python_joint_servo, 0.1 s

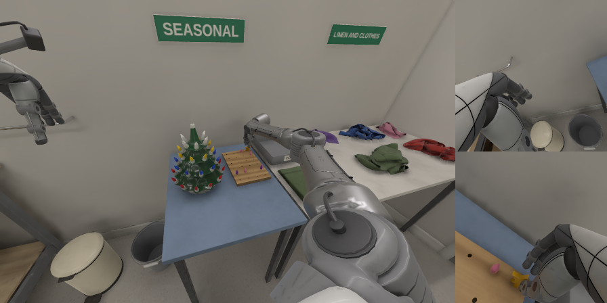R joints 55 68 -58 52 75 -45 22, 741 -698 70, 0 0 -100, 93 -36 0, 17, tips 16 34 134, 25 68 135, 7 67 135, -11 43 71. L joints 105 51 -59 86 -101 96 -123, 628 72 444, 0 0 -100, -100 0 0, 104, tips 9 10 133, 25 -112 135, 6 -113 135, -11 -113 131. Torso joints 669. Base. Head -37 33. Camera 127 -56 588, 66 -51 -55, -61 -80 0
right.servo_j([0.956, 1.182, -1.008, 0.908, 1.312, -0.793, 0.376])
right.gripper.move(0.017)
right.move_thumb(0.016, 0.034, 0.134)
right.move_index(0.025, 0.068, 0.135)
right.move_middle(0.007, 0.067, 0.135)
right.move_ring(-0.011, 0.043, 0.071)
left.servo_j([1.832, 0.892, -1.027, 1.507, -1.769, 1.668, -2.154])
left.gripper.move(0.104)
left.move_thumb(0.009, 0.010, 0.133)
left.move_index(0.025, -0.112, 0.135)
left.move_middle(0.006, -0.113, 0.135)
left.move_ring(-0.011, -0.113, 0.131)
torso.move(0.669)
base.move(0.000, 0.000, 0.000)
head.move(-0.652, 0.575)

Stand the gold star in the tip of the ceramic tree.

right.servo_j([0.944, 1.159, -1.005, 0.878, 1.317, -0.773, 0.353])
right.gripper.move(0.010)
right.move_thumb(0.016, 0.037, 0.134)
right.move_index(0.025, 0.063, 0.135)
right.move_middle(0.007, 0.062, 0.135)
